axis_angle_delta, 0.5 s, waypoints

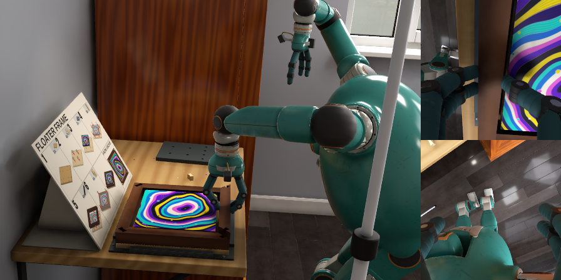R 281 -177 283, 0 0 -100, -17 -99 0, 113, tips 0 -65 145, 12 64 147, -12 65 146. L 334 411 67, -3 -1 -100, 95 30 -3, 21, tips 0 19 144, 12 -20 146, -12 -20 146. Base. Camera -13 1618 736, 29 -89 -36, -94 -33 5

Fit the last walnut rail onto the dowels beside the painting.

right position: 0.0 0.1 0.0; gripper: 11.2; thumb: 0.0 0.0 0.0; index: 0.0 -0.1 0.0; middle: 0.0 0.0 0.0
left position: 0.1 -0.2 -0.2; rotation: 0.62 -0.01 0.79 0.1; gripper: 0.7; thumb: 0.0 -2.8 -1.4; index: 0.0 2.5 -1.0; middle: 0.0 2.5 -1.1
base: 0.0 0.0 0.0
